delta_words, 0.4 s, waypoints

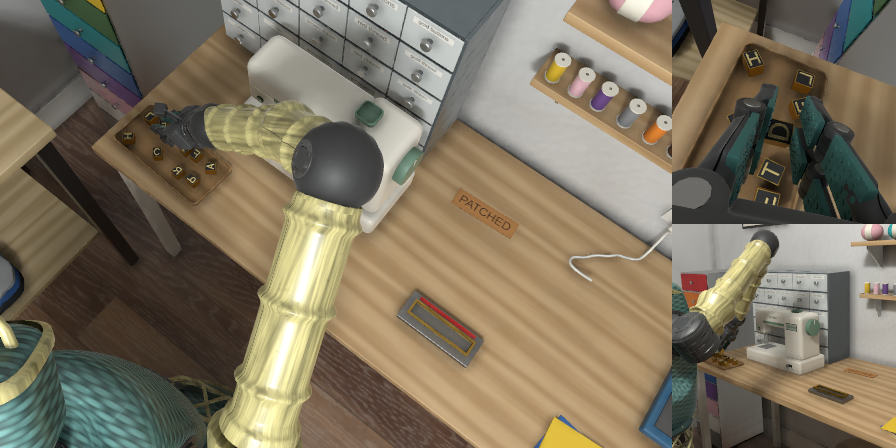R -307 1195 700, -56 73 39, 57 -1 82, 23. Camera 1286, 5 93 37, 100 -6 0

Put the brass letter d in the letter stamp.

R right 111 up 9 near 76 cw 1 close 9
